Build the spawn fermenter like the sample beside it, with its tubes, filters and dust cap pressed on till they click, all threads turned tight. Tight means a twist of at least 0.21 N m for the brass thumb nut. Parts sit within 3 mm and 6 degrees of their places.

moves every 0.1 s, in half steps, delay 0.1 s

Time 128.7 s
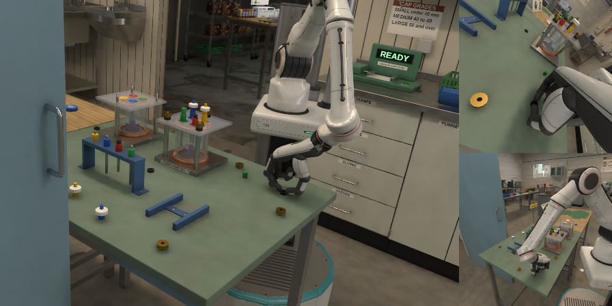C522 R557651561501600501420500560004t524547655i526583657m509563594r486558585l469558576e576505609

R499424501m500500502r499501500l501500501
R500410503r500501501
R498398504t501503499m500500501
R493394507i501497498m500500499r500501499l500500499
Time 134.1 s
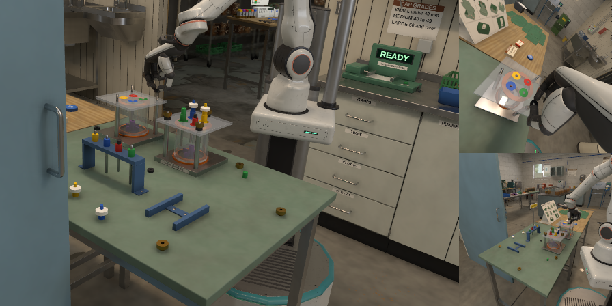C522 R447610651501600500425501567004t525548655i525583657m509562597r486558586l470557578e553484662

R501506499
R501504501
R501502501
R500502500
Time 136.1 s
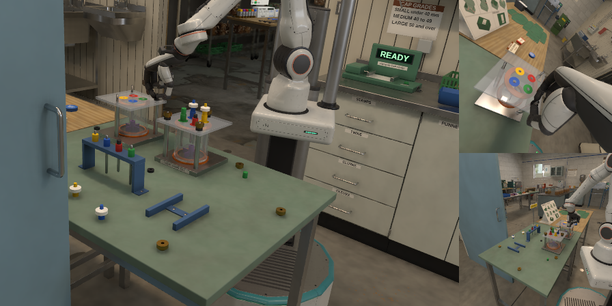C522 R447618651501600501425500567004t525548654i525583657m509563597r486558586l470557578e548485660

R503504500
hold
R500498500
R500498500
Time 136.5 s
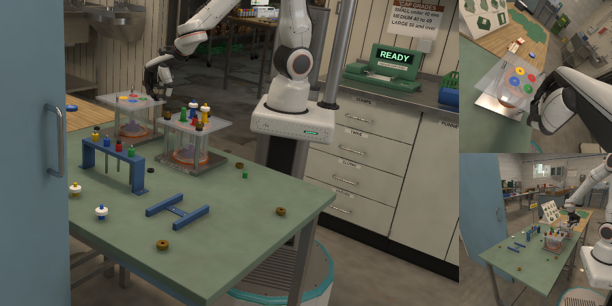C522 R448618651501600501425500566004t525548654i525583657m509563597r486558586l470557578e548485660

Rt499503499i500496499m500500499r499501499
hold
hold
hold
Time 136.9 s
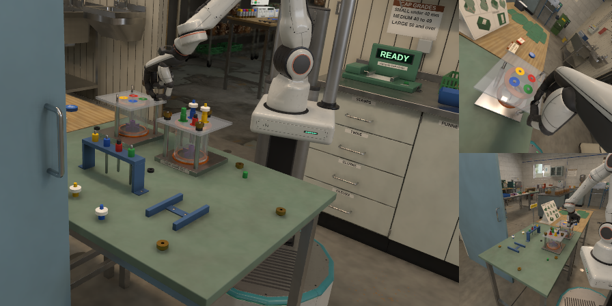C522 R447618651501600501425500567004t524548655i525583657m509563596r486559585l469557578e548485660

R503498500t500502499i500497499l500500499
Rt500501500i500499500l500500499
R501496499t500499500i500501500l500500501
R500496500t500498500i500502500l500500501
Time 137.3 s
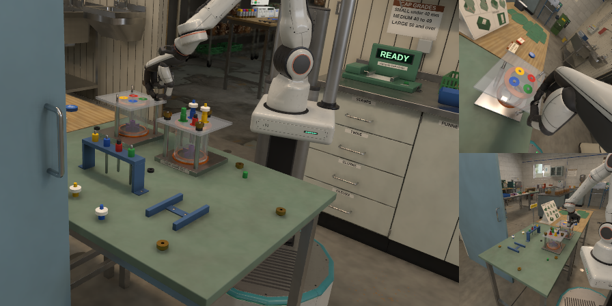C522 R448617651501600501425500567004t524547655i525583657m509563596r486559585l469557577e548485660

Rt500497500i500503500
Rt500493500i499508499m500500503r500500503l501500502
Rt500495500i499508499m500499507r500500504
Rm500499508r500501504l501500502
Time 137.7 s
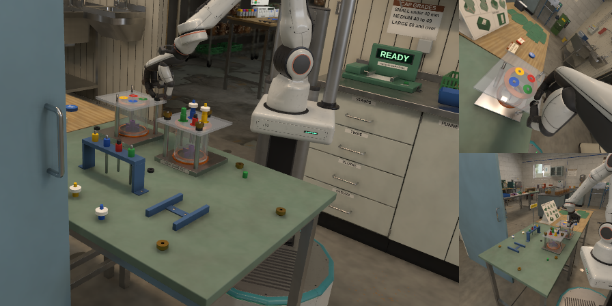C522 R447617651501600501425500567010t524544655i525587657m509562596r485559586l469557578e548485660

Rr500500503l500500502
R501494499m499500503r500500503l500500502
R501476499t500499500l500500502
R503458497500498500500r500499502l501500502
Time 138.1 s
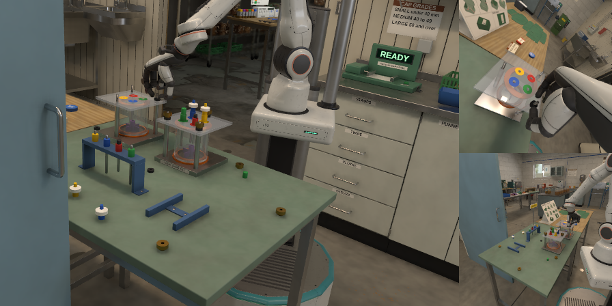C522 R448616651501600501425500567015t524541655i524593656m509561605r486559591l469557582e550485661

R502454487500486500500
R504462478500474500500r500499501l501499501
R504478472500466500500r500499501l501499501
R504494469500462500500r500499501
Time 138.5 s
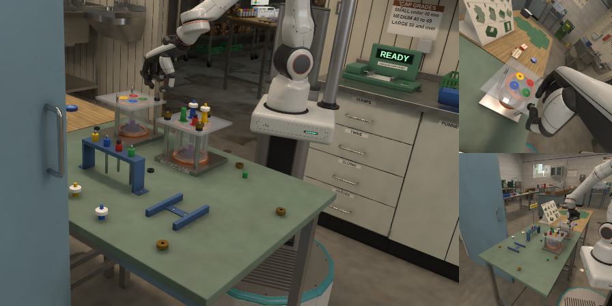C522 R448608647500600501417500556016t524540655i524593656m508561605r486558592l469556583e558483663

R504500466500462500500r500499501l501499501
R504500466500464500500
R504500469497462500500
R504500469497462500500
